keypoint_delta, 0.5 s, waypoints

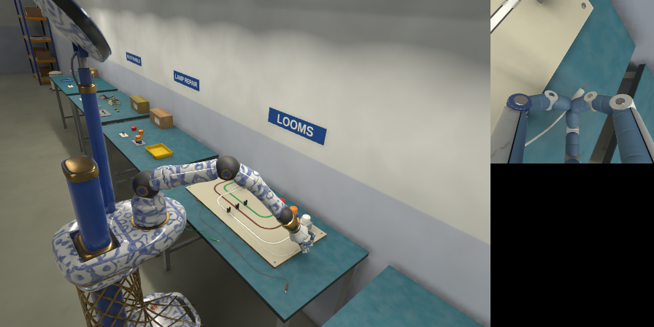R 353 960 1056, 57 80 18, 65 -30 -70, 1, tips 0 -10 132, 5 3 130, -8 5 132. Base. Camera 1022, 3 46 89, 100 -6 0

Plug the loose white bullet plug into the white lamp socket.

R471506578498483544497485556t500508495i492495494m511493491 B500500500
